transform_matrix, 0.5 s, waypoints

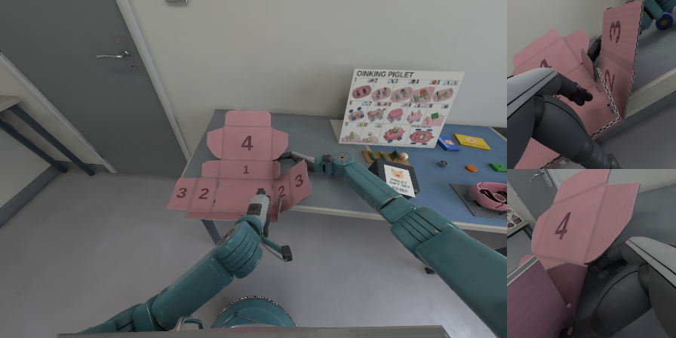R 590 -103 784, -31 86 -41, 95 31 -6, 82, tips 15 -2 124, 22 95 126, 4 95 125. L 405 -44 795, 22 -24 -95, -97 7 -24, 96, tips 15 12 123, 21 -102 125, 5 -107 125. Base. Camera 175 -1 1284, 65 -1 -76, -2 -100 0
right matrix: -0.077 0.949 -0.307 0.590 0.402 0.311 0.861 -0.103 0.912 -0.057 -0.405 0.784; gripper: 0.082; thumb: 0.015 -0.002 0.124; index: 0.022 0.095 0.126; middle: 0.004 0.095 0.125
left matrix: -0.126 -0.967 0.220 0.405 -0.968 0.071 -0.239 -0.044 0.216 -0.244 -0.946 0.795; gripper: 0.096; thumb: 0.015 0.012 0.123; index: 0.021 -0.102 0.125; middle: 0.005 -0.107 0.125
base: 0.000 0.000 0.000

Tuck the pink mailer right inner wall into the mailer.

right matrix: -0.075 0.949 -0.306 0.590 0.403 0.310 0.861 -0.103 0.912 -0.058 -0.405 0.783; index: 0.021 0.094 0.126; middle: 0.004 0.094 0.125
left matrix: -0.090 -0.971 0.220 0.410 -0.968 0.033 -0.248 -0.044 0.233 -0.236 -0.943 0.763; thumb: 0.015 0.012 0.124; index: 0.021 -0.106 0.124; middle: 0.004 -0.106 0.125
